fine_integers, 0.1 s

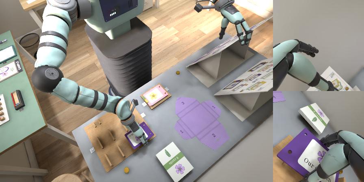R 528 -237 53, 6 0 -100, 100 2 6, 81, tips 13 -13 103, 18 90 104, 4 83 105. L 525 209 390, 43 -6 -90, -89 14 -43, 81, tips 13 10 103, 18 -89 104, 3 -89 105. Base. Camera 714 -304 819, -45 22 -86, 57 82 -9
52758,-23744,5294,21685,22035,643,8060,1291,-1259,10252,1783,8950,10396,351,8290,10484,52462,20941,39049,-18304,21297,-4829,8060,1270,1027,10333,1784,-8898,10428,341,-8947,10526,0,0,0

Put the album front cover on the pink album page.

52760,-23752,5640,21687,22044,644,7153,1278,-888,10337,1783,8855,10431,357,8042,10500,52469,20946,39043,-18315,21291,-4827,8060,1268,1025,10334,1784,-8896,10429,341,-8945,10527,16,21,2
